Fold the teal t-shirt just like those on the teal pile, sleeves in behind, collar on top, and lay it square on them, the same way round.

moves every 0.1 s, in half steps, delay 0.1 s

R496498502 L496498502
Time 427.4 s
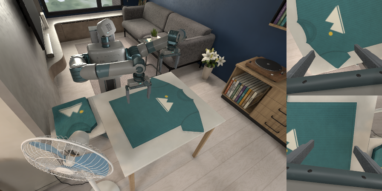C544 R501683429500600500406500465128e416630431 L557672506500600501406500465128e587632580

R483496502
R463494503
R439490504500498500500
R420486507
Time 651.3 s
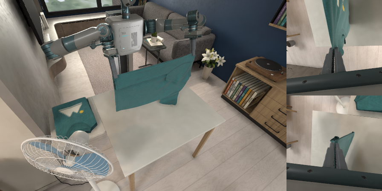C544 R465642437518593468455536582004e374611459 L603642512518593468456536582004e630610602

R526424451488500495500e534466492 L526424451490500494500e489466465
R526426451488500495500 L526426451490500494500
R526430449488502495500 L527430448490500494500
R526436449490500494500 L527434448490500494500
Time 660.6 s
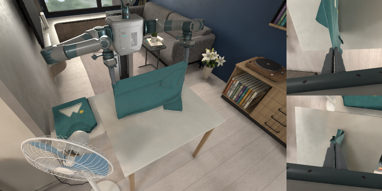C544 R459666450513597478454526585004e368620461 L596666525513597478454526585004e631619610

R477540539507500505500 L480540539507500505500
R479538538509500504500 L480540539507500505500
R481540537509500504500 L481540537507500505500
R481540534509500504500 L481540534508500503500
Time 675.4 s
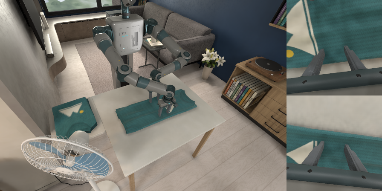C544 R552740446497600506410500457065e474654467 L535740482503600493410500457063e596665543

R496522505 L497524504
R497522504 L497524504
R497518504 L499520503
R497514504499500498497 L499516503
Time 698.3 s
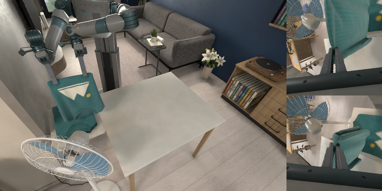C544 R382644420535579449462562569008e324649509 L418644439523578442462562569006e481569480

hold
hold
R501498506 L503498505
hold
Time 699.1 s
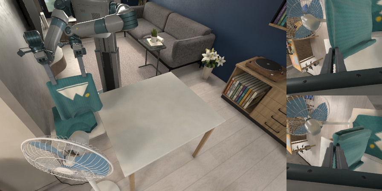C544 R381645419536579449462562569008e323650509 L417644439523578443462562569006e481569479

hold
hold
hold
hold
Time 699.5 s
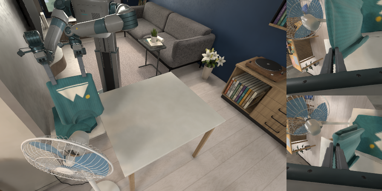C544 R381645419536579449462562569008e323650509 L417644439523578443462562569006e481569479

hold
R497500504
hold
hold
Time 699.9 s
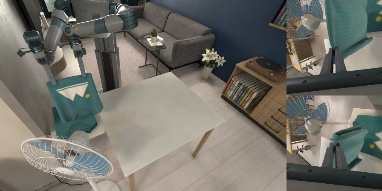C544 R381645419536579449462562569008e323650509 L417644439523578443462562569006e481569479

hold
hold
hold
hold
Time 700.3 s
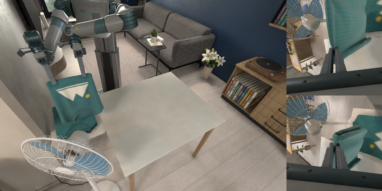C544 R381645419536579449462562569008e323650509 L417644439523578443462562569006e481569479

hold
hold
hold
hold
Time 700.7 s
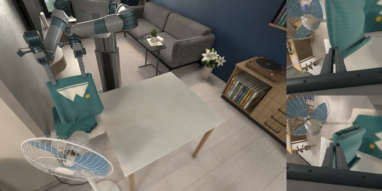C544 R381645419536579449462562569008e323650509 L417644439523578443462562569006e481569479

hold
hold
hold
hold
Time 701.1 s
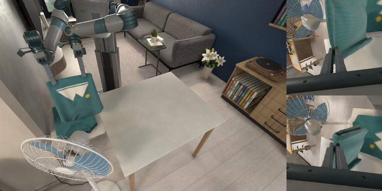C544 R381645419536579449462562569008e323650509 L417644439523578443462562569006e481569479

hold
hold
hold
hold
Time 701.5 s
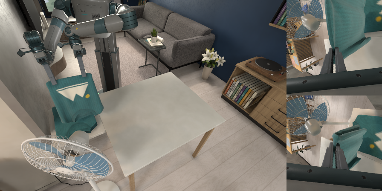C544 R381645419536579449462562569008e323650509 L417644439523578443462562569006e481569479

R498500483497500499500e503478485 L496500484497500499500
R497498463496500497500e494466479 L495500464496500497500
R495498446494500496500e496460475 L494500449494498496500
R495498442493498495500e509462473 L493500443493498495500
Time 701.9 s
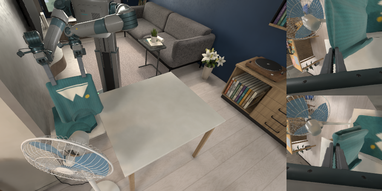C544 R381645417536578449462562568008e322648509 L417644437524578442462562568006e481569479

R497498441493498495500 L495500442
R498498443 L497498445494500496500
R501498444494500496500 L500498446494500496500
R501498445494500496500 L499498449494500496500
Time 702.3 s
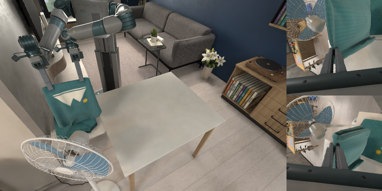C544 R380645407538576447463565566008e321644506 L417644427526576440463565566006e479570479

R502500447494500496500 L499500449494500496500
R501500448494500496500 L499500449
R501500450494500496500e541468475 L500502451495500498500
R503502453e545466475 L503502453495500498500
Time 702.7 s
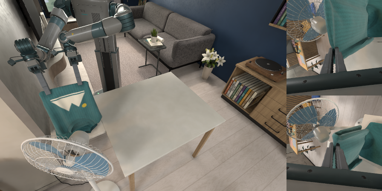C544 R381645398539574445463567564008e323640503 L417644418527573438464568564006e477571478

R506500454495500498500 L504502455
R509500455496500497500 L507502456
R509502455496500497500 L509502455497500499500
R510504457 L509504455
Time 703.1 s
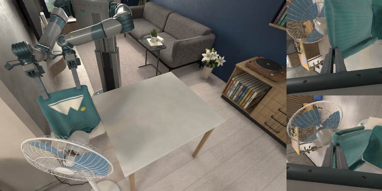C544 R382645390540572444464569563008e327636501 L418645410528572437464569563006e476573478

R511504456 L510506454497500499500e498522496
R511508456497502499500 L512508453496500497500e496520497
R513508455 L514510452
R512512458496502497500 L513512455
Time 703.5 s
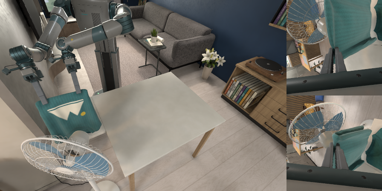C544 R384646382541572444464569562008e331631498 L420646402529571436465570562006e475574478

R511512461 L510514459
R509516469 L509518464
R506514477497500499500 L504518473
R502516486 L503520483
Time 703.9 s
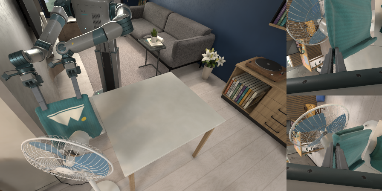C544 R387648374541571443465570562008e335625495 L422648394529571436465570562006e474576477

R498520496 L499520494
R496522506 L495524503
R493526513500500500500 L492528511
R491528518 L490532516500500500500
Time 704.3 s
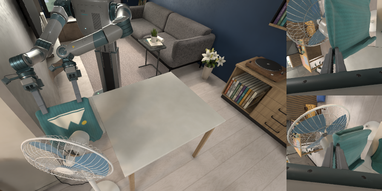C544 R387652372541571442465571561008e337624494 L423651392529571435465571562006e474579477

R490530521502500499500 L489532519501500502500
R489528523502500499500 L489530522
R485524528 L486526525
R482520531503500501500e514504502 L484522531503500501500e493520499
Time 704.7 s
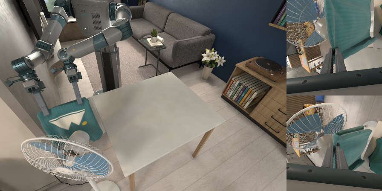C544 R386657374541571443464570562008e336628496 L421656394528571436465570562006e473582476

R477518539e509514504 L479520538
R475514544503500501500 L473516545503500501500
R473518552 L470516551503500501500
R470514556503500501500 L468516557503500501500
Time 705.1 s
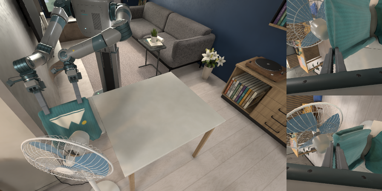C544 R383660379540572444464569563008e333634499 L419660398528572436464569563006e472583476

R468516557 L468516557503500501500
R468516557503500501500 L466516557504500503500
R467518555503500501500 L468516557505500502500
R469518554505500502500 L467518555
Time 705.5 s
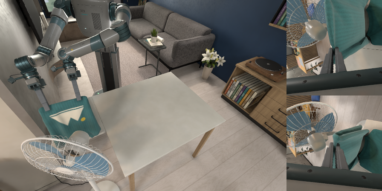C544 R378662387539573445463568564008e326642504 L414662407527573437464568564006e471584476

R469518554 L469520554504500500500
R469520554505500502500e494520514 L469522554505500502500e488518499
R469522554 L469522554
R471522553505500502500 L470522556504500503500
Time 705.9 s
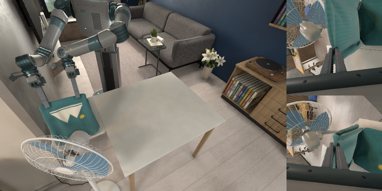C544 R374665395538575446462566565007e320647508 L409665415526575439463566565006e468586476

R471522553 L471522553504500503500
R471524553505500502500 L471526553505500502500
R471528553505500502500 L472528550505500502500
R472532550505500502500 L470532551505500502500
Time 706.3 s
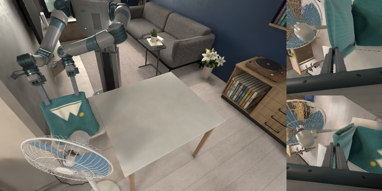C544 R369669403537577448462564567007e316653513 L405669423525577441462564567006e465587476

R471536549505500502500 L470536551506500504500
R473540548505500502500 L471540549506500504500
R473542548506500504500e499518516 L473542548506500504500
R474546547506500504500e500520518 L474546547506500504500
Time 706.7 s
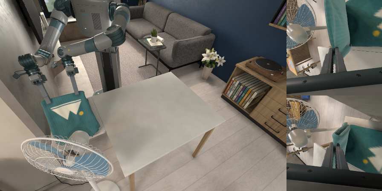C544 R365674410536579450461562568007e311657519 L401674430524579443461561569006e462591476

R473548548506500504500e500520518 L474546547505500502500
R473548545505500502500e498518519 L474548547505500502500
R473548545505500502500e498516519 L473550548505500502500
R474546542505500502500e497514517 L475546544506500504500
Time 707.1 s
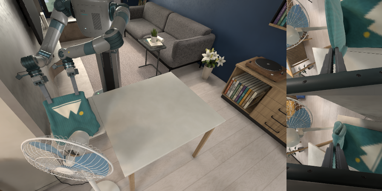C544 R361682417535581453460559570007e308662524 L397681437523581446460559570006e459597476

R481534532 L481534532
hold
R496508509503500501500
R498502505
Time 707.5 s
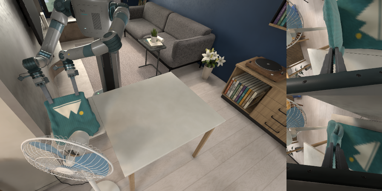C544 R358688422534582454459557572007e306665529 L394687442522582448459556572006e457601476

L498502505
hold
hold
hold
R488506513500502500500 L490506512
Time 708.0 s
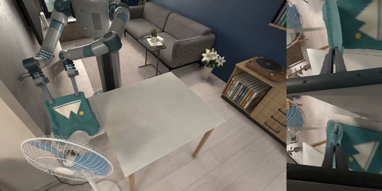C544 R358688422534583455459556572007e305664529 L394688443521583448459556572006e457601476

R480512522500504500500 L482512518500502500500
R472520530 L475520526503504501500
R470522533503504501500 L472524530e490518503
R471528535503504501500 L473526531503504501500
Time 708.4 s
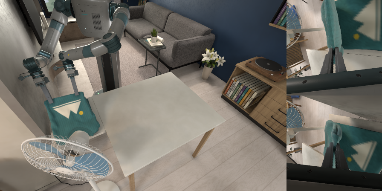C544 R356689424533583455460556573007e304666531 L392689444521583448459556572006e455603477

R472528537503504501500 L473528531503504501500
R472532537504504503500 L474532533503504501500
R474534538 L475534535504504503500
R474536538505502502500e504512516 L474538538504502503500
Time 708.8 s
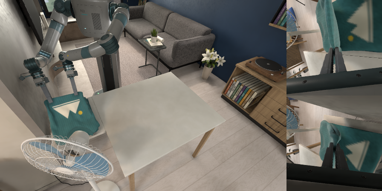C544 R351694430531584455461554574007e300668537 L388693449519584449461554574006e451605477

R473542540505502502500 L474540538505502502500
R474544542505500502500 L475544540506500504500
R473550543506500504500 L476550541506500504500
R474552542506500504500 L476552541506500504500
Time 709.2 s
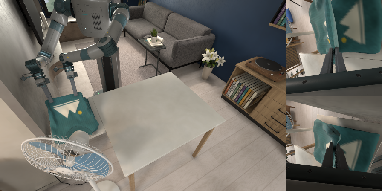C544 R348700436530585457461552576007e298671542 L384700454518585451461552576006e448610479

R474554542508502503500 L476554541506502504500
R478552540506502504500 L478552540
R480550539505502502500e508512516 L480552539505502502500e492536511
R482548536504500503500e509514513 L482548536504500503500
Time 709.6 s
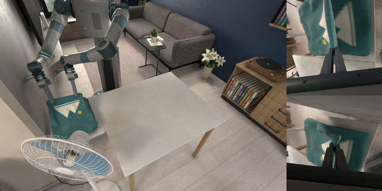C544 R344708442528587460460549578007e295673548 L381708460516587454460549578006e446617481

R483546533e511512512 L483546533
R484544531503500501500 L484542531
R485542528 L488540529503500501500
R487538527 L487540527
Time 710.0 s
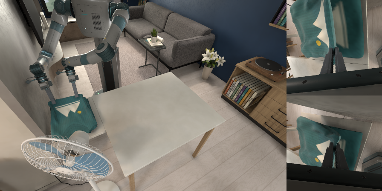C544 R342715447527588462459547578007e294675554 L378715465515588455459547578006e443622483

R488536524503500501500 L489538526
R489534523 L488534524
R490532521 L489532523
R490528521 L490528521503498501500
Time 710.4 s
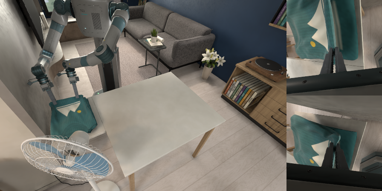C544 R340721450527589463459546579007e293676557 L376721469515588456459546579006e440627485

R490526521501498502500 L492526520
R492524520 L492524520
R493522517503498501500 L492522520501500502500
R494520514 L493518517501500502500
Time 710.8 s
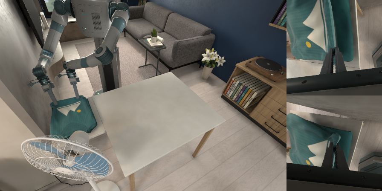C544 R339725453527589463458545579007e292677560 L375725472515589457458545579006e439630486

R494516514 L493516517503500501500
L495512512
R497506508
hold
